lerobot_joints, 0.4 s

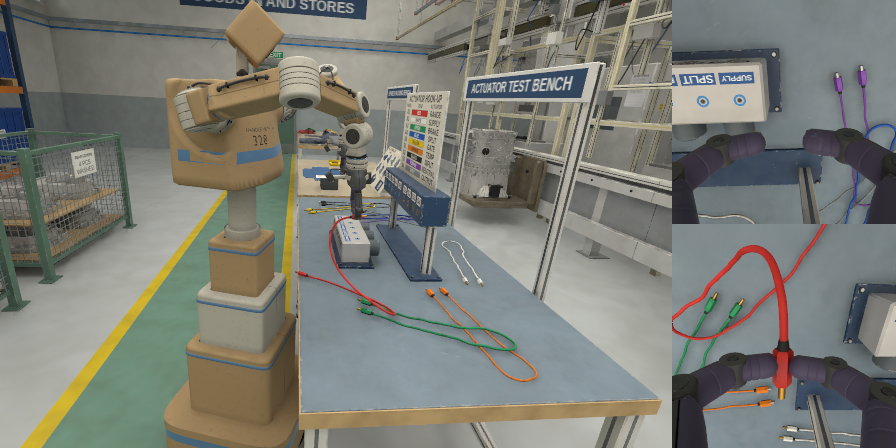R joints 107 15 -111 90 -70 15 58, 426 -145 232, 4 5 -100, -30 95 4, 7, tips 0 -12 131, 0 11 130. L joints -40 130 31 131 -59 11 86, 293 362 239, 0 0 -100, -31 95 0, 25, tips 0 21 130, 0 -21 130. Torso joints 595. Base. Camera 563 -1157 550, -18 93 -32, 98 21 5
{"right_j1.pos": 107.1, "right_j2.pos": 14.9, "right_j3.pos": -110.7, "right_j4.pos": 89.9, "right_j5.pos": -70.1, "right_j6.pos": 14.7, "right_j7.pos": 57.8, "right_grip.pos": 6, "right_thumb_x.pos": 0.0, "right_thumb_y.pos": -12.4, "right_thumb_z.pos": 130.5, "right_index_x.pos": 0.0, "right_index_y.pos": 11.4, "right_index_z.pos": 130.0, "left_j1.pos": -40.4, "left_j2.pos": 129.7, "left_j3.pos": 31.1, "left_j4.pos": 131.2, "left_j5.pos": -58.5, "left_j6.pos": 10.8, "left_j7.pos": 86.2, "left_grip.pos": 20, "left_thumb_x.pos": 0.0, "left_thumb_y.pos": 21.2, "left_thumb_z.pos": 130.1, "left_index_x.pos": 0.0, "left_index_y.pos": -20.6, "left_index_z.pos": 130.2, "t1.pos": 594.5, "forward.pos": 0.0, "left.pos": 0.0, "turn_left.pos": 0.0}

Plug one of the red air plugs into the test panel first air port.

{"right_j1.pos": 116.5, "right_j2.pos": 9.2, "right_j3.pos": -116.3, "right_j4.pos": 82.8, "right_j5.pos": -71.4, "right_j6.pos": 23.6, "right_j7.pos": 83.9, "right_grip.pos": 0, "right_thumb_x.pos": 0.0, "right_thumb_y.pos": 0.6, "right_thumb_z.pos": 122.5, "right_index_x.pos": 0.0, "right_index_y.pos": -8.7, "right_index_z.pos": 116.0, "left_j1.pos": -40.4, "left_j2.pos": 129.7, "left_j3.pos": 31.1, "left_j4.pos": 131.3, "left_j5.pos": -58.5, "left_j6.pos": 10.8, "left_j7.pos": 86.3, "left_grip.pos": 20, "left_thumb_x.pos": 0.0, "left_thumb_y.pos": 21.4, "left_thumb_z.pos": 129.6, "left_index_x.pos": 0.0, "left_index_y.pos": -20.8, "left_index_z.pos": 130.3, "t1.pos": 594.7, "forward.pos": 0.0, "left.pos": 0.0, "turn_left.pos": 0.0}
